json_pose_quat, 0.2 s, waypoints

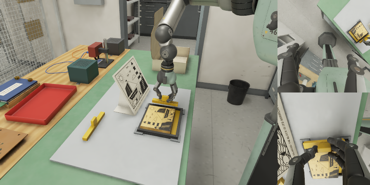R 288 -395 78, 0 1 -100, -78 62 0, 31, tips 0 -24 145, 23 18 145, 0 25 147, -23 18 145. L 311 126 523, 0 0 -100, 0 -100 0, 126, tips 0 76 145, 23 -74 147, 0 -74 147, -23 -74 147. Base. Camera 728 335 611, -32 -79 -52, -92 38 -1
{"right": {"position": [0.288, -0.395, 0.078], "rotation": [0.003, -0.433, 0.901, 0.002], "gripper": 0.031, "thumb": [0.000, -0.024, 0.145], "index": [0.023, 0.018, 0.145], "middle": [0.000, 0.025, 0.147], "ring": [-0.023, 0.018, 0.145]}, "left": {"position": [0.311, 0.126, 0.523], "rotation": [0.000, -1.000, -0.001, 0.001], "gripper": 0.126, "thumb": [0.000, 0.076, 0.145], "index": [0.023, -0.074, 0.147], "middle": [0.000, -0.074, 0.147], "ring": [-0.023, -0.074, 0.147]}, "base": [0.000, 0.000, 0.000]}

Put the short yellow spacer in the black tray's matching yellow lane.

{"right": {"position": [0.303, -0.381, 0.074], "rotation": [-0.001, -0.433, 0.901, 0.008], "gripper": 0.016, "thumb": [0.000, -0.018, 0.143], "middle": [0.000, 0.015, 0.144]}}
